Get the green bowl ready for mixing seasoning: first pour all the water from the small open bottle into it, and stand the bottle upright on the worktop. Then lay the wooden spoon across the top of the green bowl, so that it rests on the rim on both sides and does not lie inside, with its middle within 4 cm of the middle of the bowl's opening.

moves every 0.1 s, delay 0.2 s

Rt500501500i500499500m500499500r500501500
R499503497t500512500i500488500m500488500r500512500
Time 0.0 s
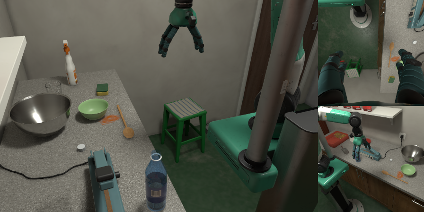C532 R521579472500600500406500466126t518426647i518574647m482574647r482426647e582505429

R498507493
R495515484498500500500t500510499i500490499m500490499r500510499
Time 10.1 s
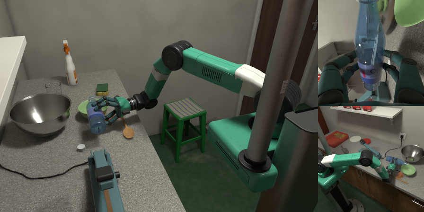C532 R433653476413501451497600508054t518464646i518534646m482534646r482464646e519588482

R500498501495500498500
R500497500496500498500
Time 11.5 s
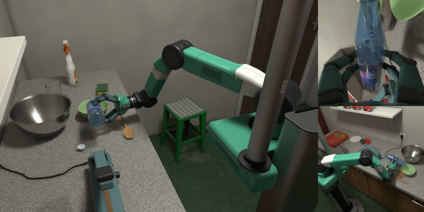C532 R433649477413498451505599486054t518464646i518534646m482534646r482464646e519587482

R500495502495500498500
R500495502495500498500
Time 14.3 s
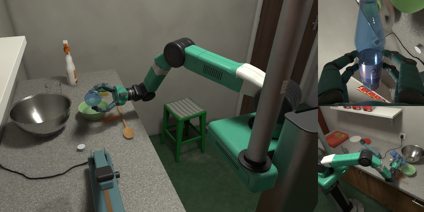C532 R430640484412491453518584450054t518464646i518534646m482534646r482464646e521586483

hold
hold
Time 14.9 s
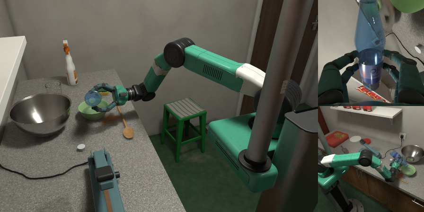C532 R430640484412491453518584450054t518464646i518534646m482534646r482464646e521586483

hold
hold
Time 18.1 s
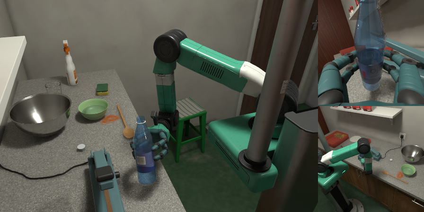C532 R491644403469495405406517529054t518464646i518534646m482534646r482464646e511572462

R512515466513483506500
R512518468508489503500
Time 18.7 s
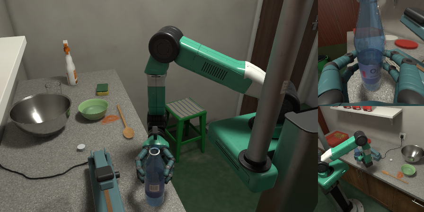C532 R498652386499517401400500502054t518464646i518534646m482534646r482464646e507566445

hold
hold
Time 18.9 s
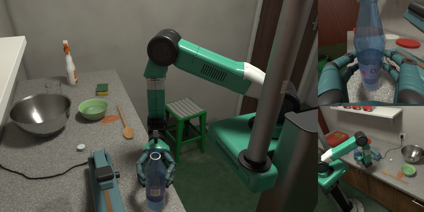C532 R499654384499517401400500501054t518464646i518534646m482534646r482464646e506568445

hold
hold
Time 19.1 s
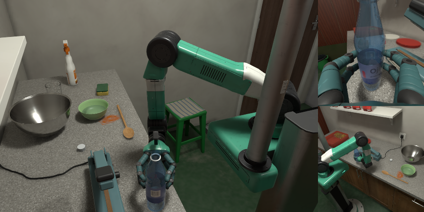C532 R499655384499517401400500501054t518464646i518534646m482534646r482464646e505569445

hold
hold
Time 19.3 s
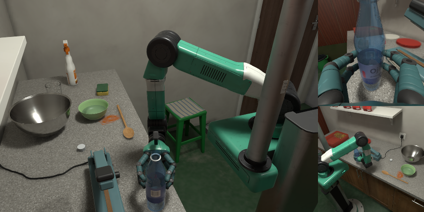C532 R499655384499517401400500501054t518464646i518534646m482534646r482464646e505569444

hold
Rt500517497i500477494m500477494r500523495
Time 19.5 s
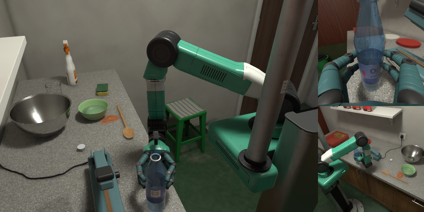C532 R499655384499517401400500501054t518464646i518534646m482534646r482464646e505569445

Rt500511500i500482498m500482498r500519498
Rt500494504i500503504m500503504r500499503
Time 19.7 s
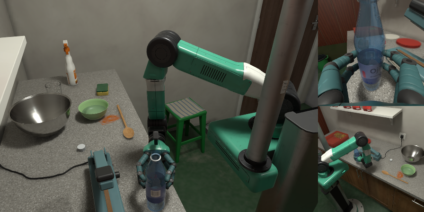C532 R499655384499517401400500501054t518464646i518534646m482534646r482464646e505569445

Rt500474504i500526504m500526504r500478504
Rt500466500i500536500m500536500r500469501
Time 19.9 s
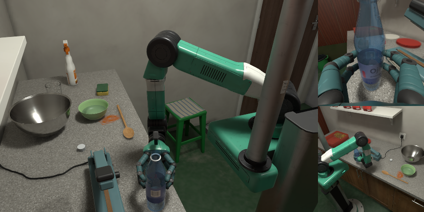C532 R499655384499517401400500501055t518464646i518534646m482534646r482464646e505569445

Rt500473497i500530497m500529497r500467497
Rt500486496i500519496m500519496r500480496
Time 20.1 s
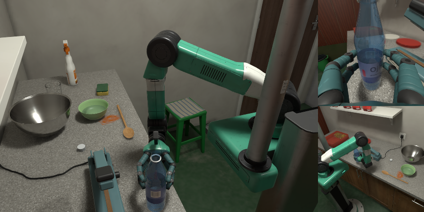C532 R499655384499517401400500501070t519455650i518541650m482541650r482459650e505569445

Rt500494498
Rt500496499
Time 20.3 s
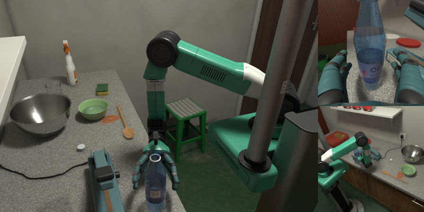C532 R499655384499517401400500501118t519432649i518566649m482566649r482435649e505569444

hold
hold
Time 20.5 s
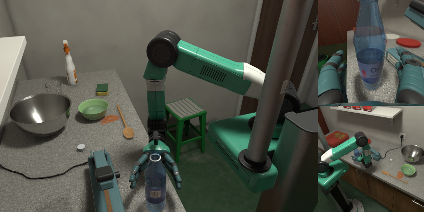C532 R499655384499517401400500501126t519427647i518573647m482573647r482427647e505569444

Rt500501500
hold
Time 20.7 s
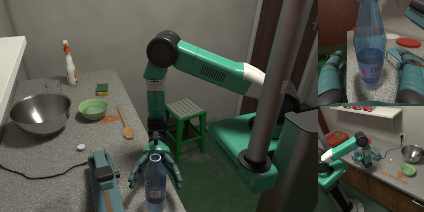C532 R499655384499517401400500501126t519425647i518574647m482575647r482426647e505569445

hold
hold
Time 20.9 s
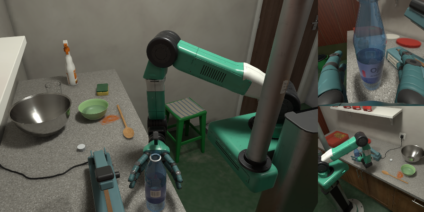C532 R499655384499517401400500501126t519425647i518574647m482575647r482426647e505569445

hold
hold
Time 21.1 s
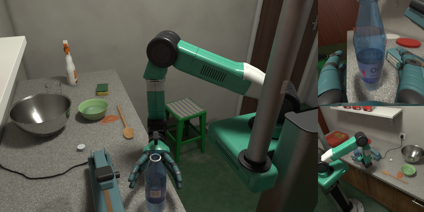C532 R499655384499517401400500501126t519426647i518574647m482575647r482426647e505569445

hold
R500499507t500512500i500488500m500488500r500512500
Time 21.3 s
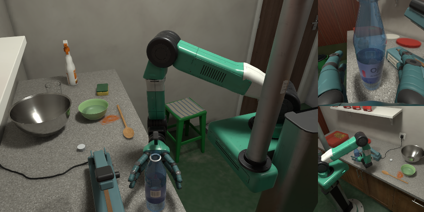C532 R499655384499517401400500501126t519426647i518574647m482575647r482426647e505569445

R500498515m500487500
R498496530501499500500t500511499i500490499r500510499
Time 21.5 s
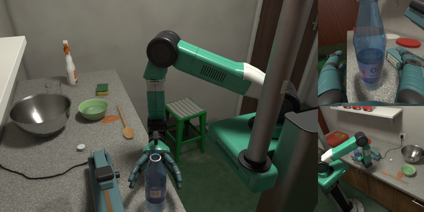C532 R499655384499517401400500501126t519426647i518574647m482575647r482426647e505569445

R496496543503498501500t500507499i500490499m500490499r500509499
R489498554509494501500t500506500i500489500m500489500r500510500
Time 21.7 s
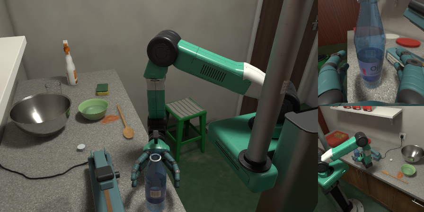C532 R499655387499517401400500501113t519435647i518565647m482565647r482436648e506569447

R484502557516491502500t500505500i500488500m500489500r500511500
R478505558522489503500t500506500i500488500m500488500r500512500
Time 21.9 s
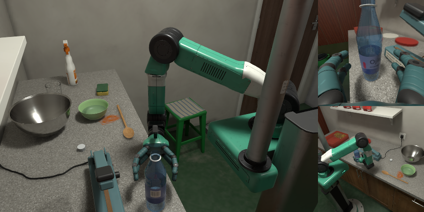C532 R498654394500518402400500500104t519440646i518560647m482560647r482440647e508567452

R477506557526489504500t500507500i500488496m500489496r500511497
R476506557527490504500t500508500i500488491m500488492r500512492
